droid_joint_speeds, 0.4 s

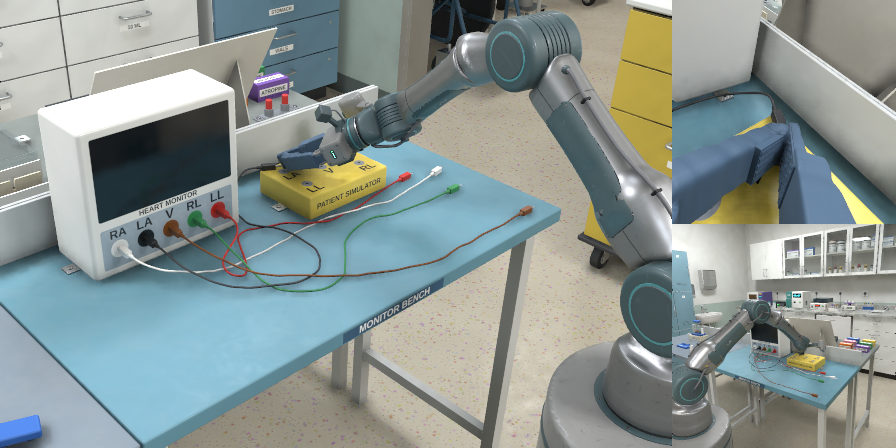R joints -6 49 82 94 37 55, 810 226 69, 56 66 -49, 78 -62 6, 0. Torso joints 49. Base. Camera -559 832 805, 76 -40 -50, -45 -89 3

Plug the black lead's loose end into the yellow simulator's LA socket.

[0.00, -0.06, 0.00, -0.08, 0.00, 0.11, 1.00, 0.000, 0.000, 0.000, 0.000]
